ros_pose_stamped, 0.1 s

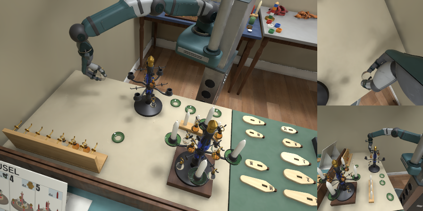R 349 557 128, -55 -43 -72, 62 38 -69, 13, tips 15 26 124, 15 64 126, 6 45 62. Base. Camera -257 1099 785, 30 -61 -73, -85 -52 8
pose: {position: {x: 0.3488, y: 0.5565, z: 0.1284}, orientation: {x: -0.440, y: -0.817, z: 0.342, w: 0.150}}
gripper: {position: 0.0132}
thumb: {thumb_x: 0.0150, thumb_y: 0.0263, thumb_z: 0.1242}
index: {index_x: 0.0150, index_y: 0.0641, index_z: 0.1256}
middle: {middle_x: 0.0063, middle_y: 0.0448, middle_z: 0.0623}
base: {forward: 0.0000, left: 0.0000, turn_left: 0.000}

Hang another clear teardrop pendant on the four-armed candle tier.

pose: {position: {x: 0.3127, y: 0.5577, z: 0.1249}, orientation: {x: -0.550, y: -0.733, z: 0.363, w: 0.169}}
gripper: {position: 0.0000}
thumb: {thumb_x: 0.0152, thumb_y: 0.0339, thumb_z: 0.1229}
index: {index_x: 0.0163, index_y: 0.0550, index_z: 0.1232}
middle: {middle_x: 0.0063, middle_y: 0.0448, middle_z: 0.0622}
base: {forward: 0.0001, left: 0.0000, turn_left: 0.000}
